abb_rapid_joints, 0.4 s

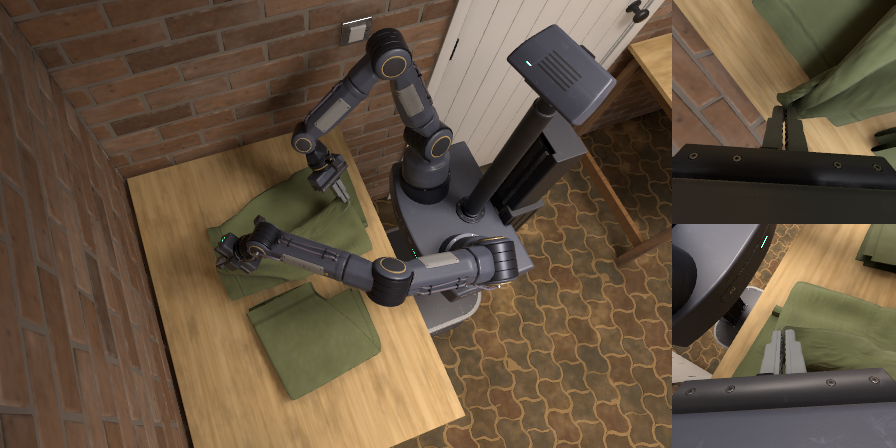R joints -9 24 -20 112 22 69 -140, 339 -147 114, -33 57 -75, 86 50 1, 3. L joints -11 71 36 47 -66 51 -88, 723 -77 114, 52 -22 -82, -54 66 -52, 3. Torso joints 524. Base. Camera 674 417 1448, -20 -34 -92, -93 37 6
T_ROB_R: MoveAbsJ [-9.4,24.3,-20.5,112.3,21.9,69.3,-140.1], vmax, fine, tool0;
T_ROB_R: g_MoveTo 3.4;
T_ROB_L: MoveAbsJ [-11.0,71.4,36.4,47.1,-66.2,50.7,-88.3], vmax, fine, tool0;
T_ROB_L: g_MoveTo 3.0;
Set_torso [523.6];
Set_base [0.0,0.0,0.0];

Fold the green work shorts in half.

T_ROB_R: MoveAbsJ [-4.4,28.9,-20.8,107.0,14.6,74.3,-150.1], vmax, fine, tool0;
T_ROB_R: g_MoveTo 2.6;
T_ROB_L: MoveAbsJ [-12.1,75.2,38.1,46.1,-70.7,46.9,-94.2], vmax, fine, tool0;
T_ROB_L: g_MoveTo 0.3;
